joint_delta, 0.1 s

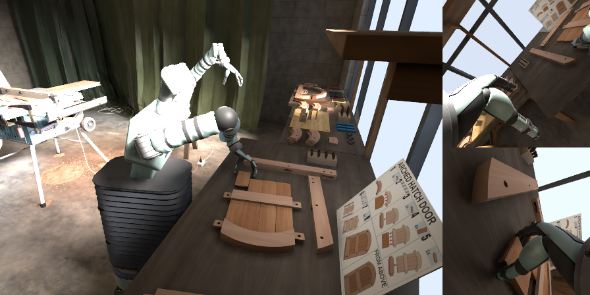R joints 129 28 -108 109 110 -107 139, 490 -41 15, -6 -43 -90, 99 -12 0, 71, tips 13 -3 104, 18 81 106, 3 81 105. L joints 119 116 -55 106 155 -116 50, 397 390 347, 0 0 -100, -96 29 0, 81, tips 13 10 103, 18 -89 104, 3 -90 105. Torso joints 130. Base. Camera 459 -1082 641, -7 90 -43, 100 9 1

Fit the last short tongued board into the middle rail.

R499476513470489511504500i500501500m500500500 L500499501501500499503500 B500500500
